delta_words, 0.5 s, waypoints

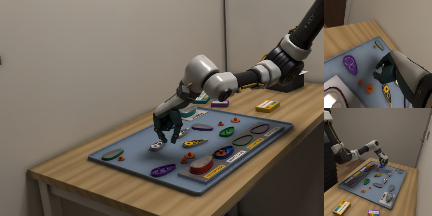R -17 478 1165, 1 100 0, -94 1 35, 2, tips 15 35 123, 16 59 124, 7 44 73, -10 40 65, -21 39 58. Base. Camera 546, -2 31 95, 100 8 0

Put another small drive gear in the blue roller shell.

R left 147 down 8 away 18 ccw 20 open 5t500496501i500503501m500500501r500500501l501500501 B500500500
